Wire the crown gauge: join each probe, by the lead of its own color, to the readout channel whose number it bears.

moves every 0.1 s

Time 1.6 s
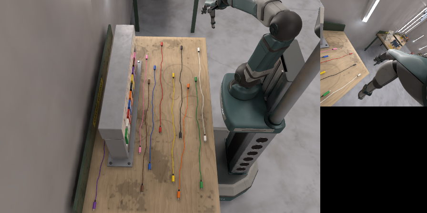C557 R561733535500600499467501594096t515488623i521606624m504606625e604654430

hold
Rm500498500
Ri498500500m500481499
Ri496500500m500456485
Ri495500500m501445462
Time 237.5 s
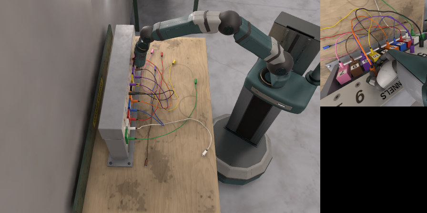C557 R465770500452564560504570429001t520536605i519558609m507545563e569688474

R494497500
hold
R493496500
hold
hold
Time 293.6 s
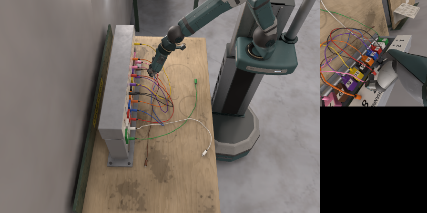C557 R487756474453575547473538412014t518527606i517567608m506544574e592663498

hold
B500500505
B500500514
B500500525
B500500534
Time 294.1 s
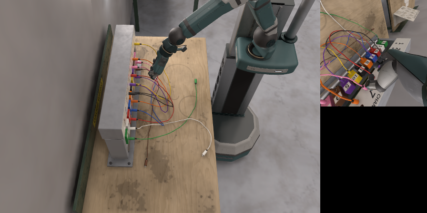C557 R489756469451575545476538411014t518527606i517567608m506544574e593663496

R501500499 B500500543
B500500551
B500500560
B500500566
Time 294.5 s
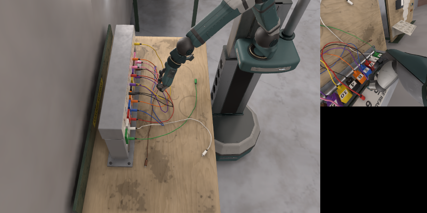C557 R499756449445575537490538408014t518527606i517567608m506544574e597663491

R500500500500499500500 B500500571
B500500576
R501500499 B500500580
R501500499500500500500 B500500582
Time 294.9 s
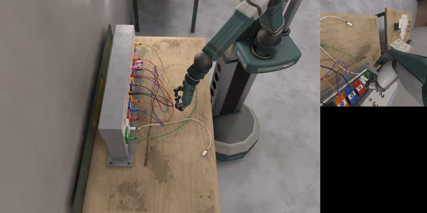C557 R515756425438574526508538408014t518527606i517567608m506544574e605663484

B500500583
B500500583
B500500582
B500500579
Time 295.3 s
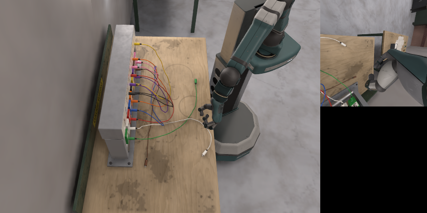C557 R547756396434574508533538414014t518527606i517567608m506544574e616663478

B500500575
B500500570
R500499500 B500500563
B500500556
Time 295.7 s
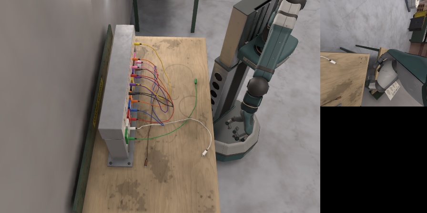C557 R575756382433574494550538422014t518527606i517567608m506544574e626663476

R500500500 B500500548
B500500539
R499500500 B500500531
B500500521
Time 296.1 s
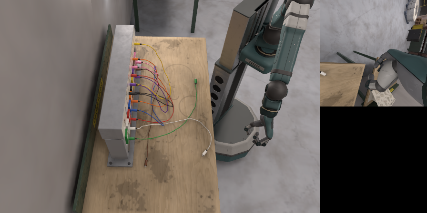C557 R592756376435574487558538428014t518527606i517567608m506544574e632663476

B500500511
R499500501 B501500500
B503500492
R500500500 B506500484
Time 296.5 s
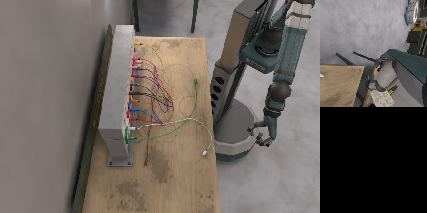C557 R595756375435574485560539430014t518527606i517567608m506544574e633663475

B508500477
B511500470
R499500500 B514499463
B517499456
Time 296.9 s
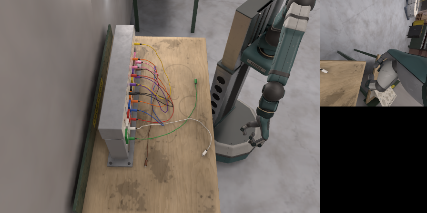C557 R586756376434574491553538425014t518527606i517567608m506544574e632663472

B519499449
B522499444
R499500500500501500500 B524499439
B526498434
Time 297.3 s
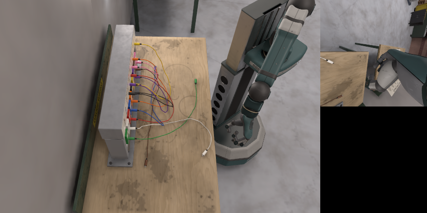C557 R568756379433574502540538417014t518527606i517567608m506544574e630663467

B527498428
R500500500500500500500 B529498425
R500500500 B530498423
B531497419
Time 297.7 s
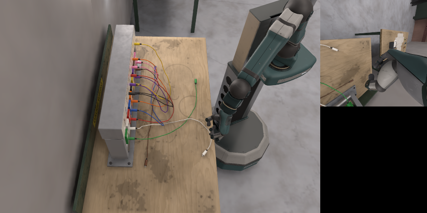C557 R547756388435575517521538410014t518527606i517567608m506544574e626663460

B532497416
R499500501 B532497417
B533497417
B533497415
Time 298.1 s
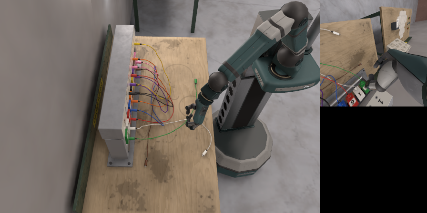C557 R527756401441574531501538408014t518527606i517567608m506544574e619663454

B533497416
B532497417
B531497419
R500500500 B530497421
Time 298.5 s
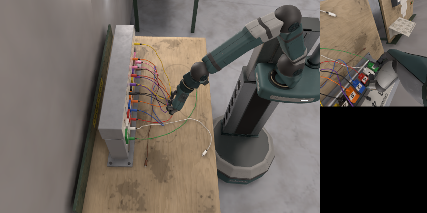C557 R507756424452574546475538411014t518527606i517567608m506544574e611663449

B529497424
B528497428
B527498433
B525498439
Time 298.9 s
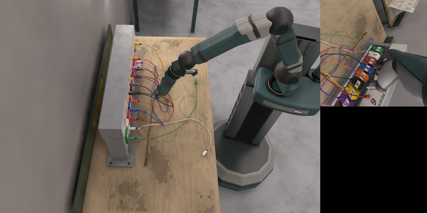C557 R497756445463575555456538419014t518527606i517567608m506544574e604663446

R500500500 B522498443
B519498447
B517498454
B515498460
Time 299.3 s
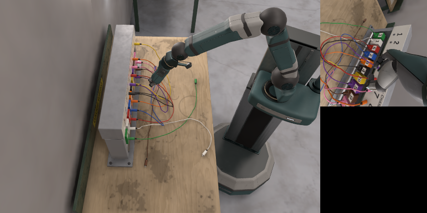C557 R492756460471575560445538426014t518527606i517567608m506544574e598663446

B513499467
R500500500 B510499474
B507499480
B504499487
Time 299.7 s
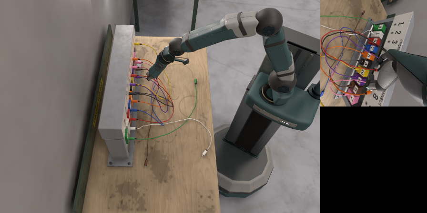C557 R490756469477575563438538432014t518527606i517567608m506544574e595663445

R501499499
hold
hold
hold
